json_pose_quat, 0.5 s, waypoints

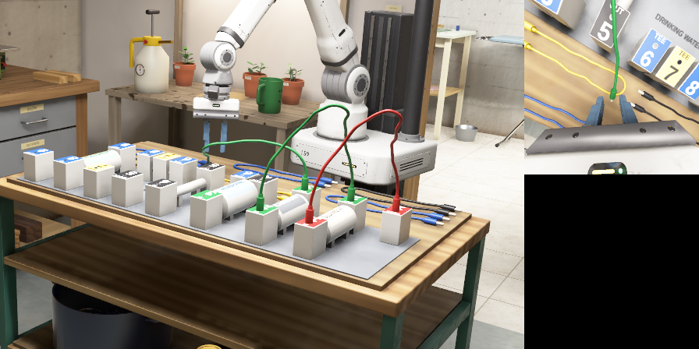R 560 -27 956, 7 7 -100, 70 -71 0, 28. Base. Camera 1876 1263 1424, -73 -63 -28, -66 75 6
{"arm": {"position": [0.560, -0.027, 0.956], "rotation": [0.020, -0.924, -0.379, -0.046], "gripper": 0.028}, "base": [0.000, 0.000, 0.000]}

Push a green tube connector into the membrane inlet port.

{"arm": {"position": [0.560, -0.032, 0.918], "rotation": [0.026, -0.962, -0.269, -0.040]}}
